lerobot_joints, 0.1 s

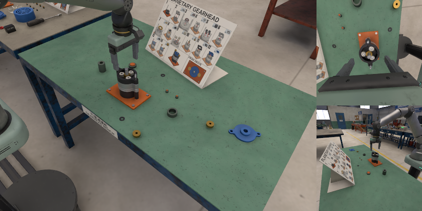R joints 59 32 47 93 -25 66 -95, 519 -230 992, 0 0 -100, -100 1 0, 92. Torso joints 469. Base. Camera 13 -798 1509, 55 44 -71, 64 -77 3
{"j1.pos": 59.1, "j2.pos": 32.1, "j3.pos": 47.3, "j4.pos": 92.7, "j5.pos": -25.4, "j6.pos": 66.5, "j7.pos": -94.9, "grip.pos": 83, "t1.pos": 469.1, "forward.pos": 0.0, "left.pos": 0.0, "turn_left.pos": 0.0}

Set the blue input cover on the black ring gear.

{"j1.pos": 59.0, "j2.pos": 32.1, "j3.pos": 47.3, "j4.pos": 92.7, "j5.pos": -25.4, "j6.pos": 66.5, "j7.pos": -94.9, "grip.pos": 83, "t1.pos": 469.1, "forward.pos": 0.0, "left.pos": 0.0, "turn_left.pos": -0.2}
